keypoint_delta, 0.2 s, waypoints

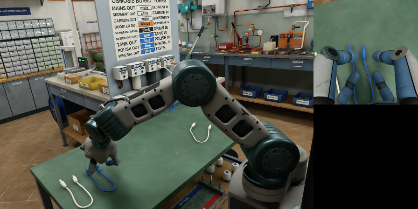R -247 455 719, -28 77 57, 88 45 -17, 45, tips 0 -32 157, 32 0 157, 0 32 158, -32 0 157. Base. Camera 538, -3 34 94, 100 8 0

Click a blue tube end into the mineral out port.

R500501500496497502504501501t500500500i500500500m500500500r500500500 B500500500
